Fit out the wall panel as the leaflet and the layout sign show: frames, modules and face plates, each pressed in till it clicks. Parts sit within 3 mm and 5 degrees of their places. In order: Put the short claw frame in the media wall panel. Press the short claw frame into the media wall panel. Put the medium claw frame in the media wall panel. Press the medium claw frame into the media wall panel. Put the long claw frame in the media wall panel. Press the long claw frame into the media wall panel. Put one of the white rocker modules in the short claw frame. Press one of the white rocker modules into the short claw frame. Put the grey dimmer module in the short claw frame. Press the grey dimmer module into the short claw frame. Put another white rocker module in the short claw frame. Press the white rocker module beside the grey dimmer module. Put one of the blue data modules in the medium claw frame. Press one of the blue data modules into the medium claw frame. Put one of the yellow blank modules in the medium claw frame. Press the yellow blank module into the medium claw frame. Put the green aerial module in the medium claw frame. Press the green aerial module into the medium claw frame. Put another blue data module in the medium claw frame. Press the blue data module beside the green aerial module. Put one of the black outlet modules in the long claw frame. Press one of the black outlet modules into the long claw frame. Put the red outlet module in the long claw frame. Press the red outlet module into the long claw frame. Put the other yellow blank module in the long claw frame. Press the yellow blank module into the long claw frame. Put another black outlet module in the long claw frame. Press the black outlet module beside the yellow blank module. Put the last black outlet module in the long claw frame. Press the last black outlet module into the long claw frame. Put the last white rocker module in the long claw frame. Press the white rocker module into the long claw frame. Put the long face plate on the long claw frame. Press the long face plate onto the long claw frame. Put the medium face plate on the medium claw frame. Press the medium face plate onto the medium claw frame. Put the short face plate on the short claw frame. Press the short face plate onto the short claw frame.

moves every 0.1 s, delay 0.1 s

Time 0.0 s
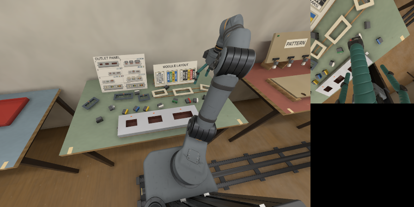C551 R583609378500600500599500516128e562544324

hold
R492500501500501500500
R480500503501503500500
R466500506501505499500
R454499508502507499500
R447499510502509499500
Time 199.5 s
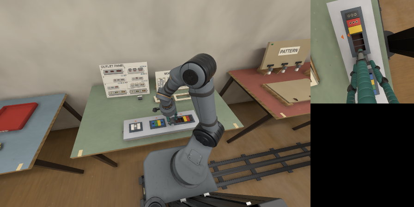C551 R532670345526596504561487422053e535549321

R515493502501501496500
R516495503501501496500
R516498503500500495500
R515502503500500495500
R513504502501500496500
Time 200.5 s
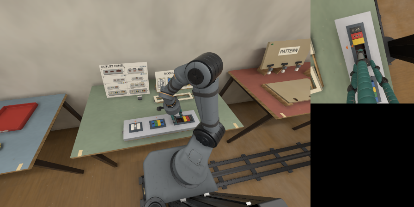C551 R541666347533594505560484422053e539547319

R526495504499500504494
R531499505500500505500
R527502505500500504500
R518503504500500503500e517503497
R508502502e510503496
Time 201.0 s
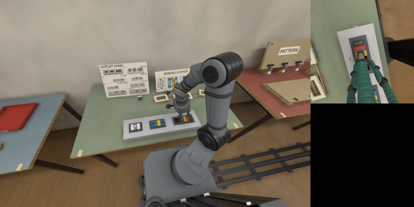C551 R554666349526597504561487422052e550546317

R503500499
hold
hold
R500500501500500499500
R500500501500501495500
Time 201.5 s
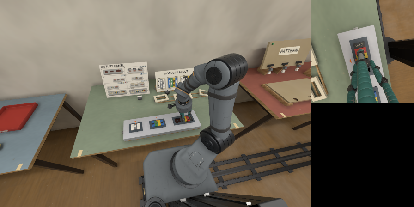C551 R556666349525597505561488422052e553546315

R499500501501501491500
R499501501501500493500
R499503501
R501505500
R500505500
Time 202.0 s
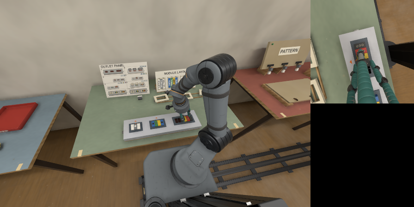C551 R556667350534594505559483421052e548548319

R499506500
R499506500
R499506500
R500506500
R500504501
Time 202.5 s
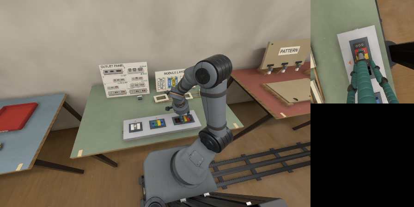C551 R555670349534594505559483421052e546549320

hold
hold
R500500500500500500510
R500500500500500500508
hold
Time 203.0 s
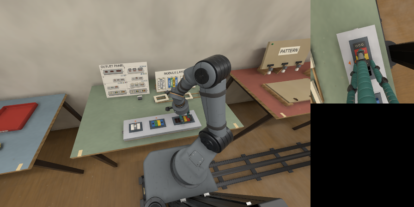C551 R556671349534594505559483421054e546550321

R500500500
R500499500
R501494500
R501490500
R501493500
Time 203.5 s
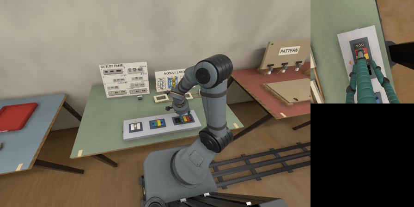C551 R556669349534594505560483421060e547549320

hold
hold
R500500500500500499466
hold
R499500500500500500500
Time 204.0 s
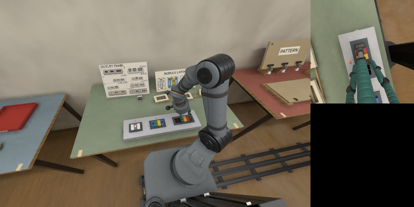C551 R556668349534594505559482421058e547548319

hold
hold
hold
hold
hold
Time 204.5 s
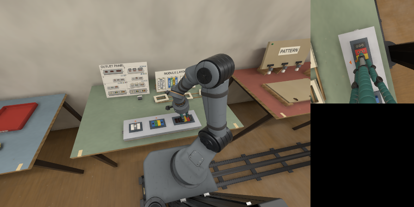C551 R556668349534594505559483421026e547548319

R501501500
R501505500
R500509500
R500511500
R501512500
R502512500
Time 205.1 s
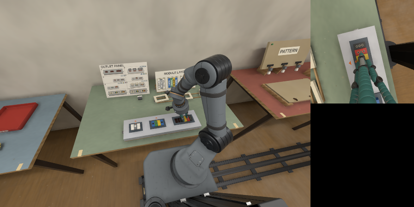C551 R556670350534594505559483421026e546550321

R501512500
hold
hold
R501498500
R500486504499498500500
R496482519499489502500
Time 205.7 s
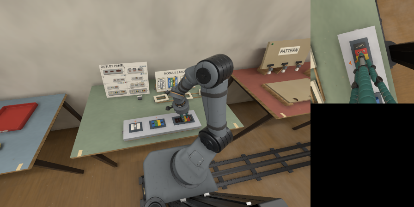C551 R556668350534594505560483422026e547549320

R490487535499480504500
R487495544498474505500
R486499548497471506483
R486500546497469505500
R486500545498467504500
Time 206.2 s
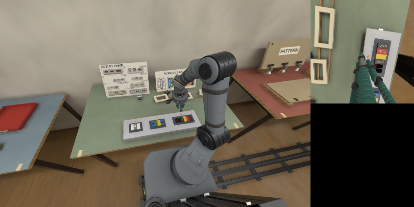C551 R551664370521597513588487454024e550548323

R486500544498466503500
R487500544498465502500
R487500543499464501500
R486500541500465501500
R486500541501465500500
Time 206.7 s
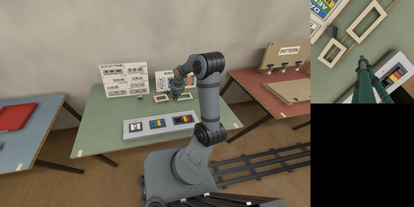C551 R544664394507598517598490517008e550553336

R486500542502465500500
R486500542503465501500
R487500542504466501500
R487500543505467501500
R485501544505468502500
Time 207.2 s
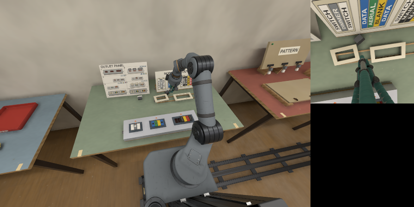C551 R536664418493598521568489573008e549563349

R486506543505471503500
R488513538504475503500
R492518524503482502500
R496520512503489501500
R499513503502495501500
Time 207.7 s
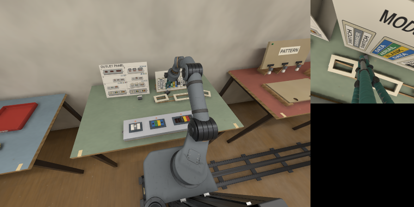C551 R531670436480596520530486594008e549580364

R501504500
hold
hold
hold
hold
R501508501500502500500
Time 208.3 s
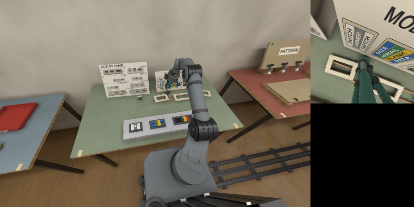C551 R531672436478595521528485595008e550583365

R501516501501504500500
R501519501501504500500
R501517500500503501500
R501512500
R502507501
